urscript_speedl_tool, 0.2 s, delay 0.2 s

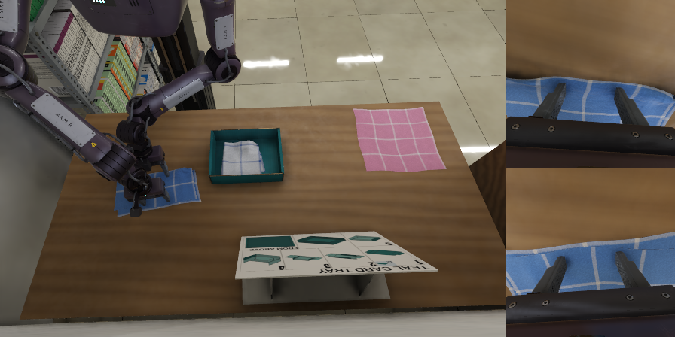R -347 856 338, -1 100 3, -98 0 -17, 70. L -364 856 433, 3 99 -17, 99 0 17, 69. Base. Camera 871, -2 88 47, 100 2 0

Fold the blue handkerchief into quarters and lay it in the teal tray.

speedl(in_tool([0.001, 0.000, 0.002, 0.00, 0.00, 0.00]), a=5) # right
rq_move(115) # right
speedl(in_tool([0.000, 0.000, 0.000, 0.00, 0.00, 0.00]), a=5) # left
rq_move(118) # left
set_base([0.000, 0.000, 0.00])
